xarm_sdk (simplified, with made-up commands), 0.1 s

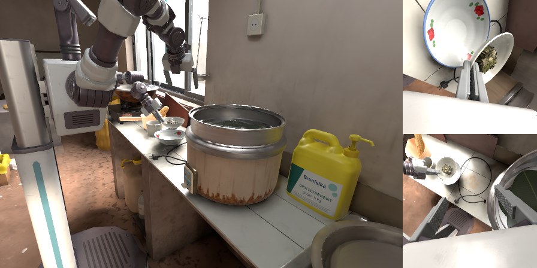R 435 -157 393, 45 40 -80, 67 -74 0, 104. L 483 139 134, 46 -40 -79, 60 -52 61, 4. Camera -51 -979 516, 55 76 -34, 82 -57 4
right.set_servo_cartesian([434.7, -156.9, 393.1, 179.7, -36.7, 42.2])
right.set_gripper_position(849)
left.set_servo_cartesian([483.3, 139.3, 134.3, 142.4, 0.1, 49.2])
left.set_gripper_position(33)

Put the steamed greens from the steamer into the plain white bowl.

right.set_servo_cartesian([434.6, -157.1, 393.1, 179.7, -36.7, 42.2])
left.set_servo_cartesian([490.0, 170.2, 110.2, 141.9, 0.0, 55.0])
left.set_gripper_position(0)
